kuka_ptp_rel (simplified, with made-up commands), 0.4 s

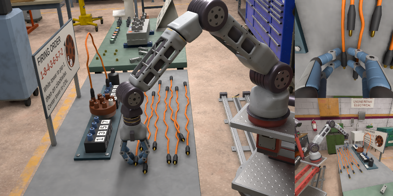R joints 29 40 91 0 48 -152, 852 -296 15, 1 0 -100, -55 83 -1, 15, tips 18 -15 147, 18 17 146, -18 16 146, -18 -15 147. Torso joints 307. Base. Camera 1684 408 773, -72 -54 -43, -57 82 -8

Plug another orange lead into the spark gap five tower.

GRIP(2.1)
SET_thumb({thumb_x 0.0, thumb_y 6.1, thumb_z 0.1})
SET_index({index_x 0.0, index_y -4.5, index_z 0.0})
SET_middle({middle_x 0.0, middle_y 3.2, middle_z 0.3})
SET_ring({ring_x 0.0, ring_y -2.3, ring_z -0.7})
